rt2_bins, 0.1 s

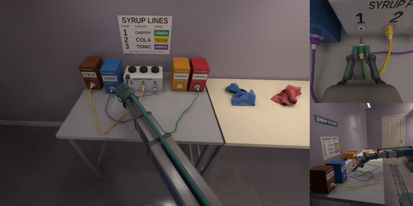R 794 371 880, 73 3 -68, 3 -100 0, 19. Base. Head 2 44. Camera 37 173 1523, 72 3 -70, 4 -100 0

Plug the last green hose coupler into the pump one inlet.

0 133 128 128 128 128 127 254 128 128 128 128 128
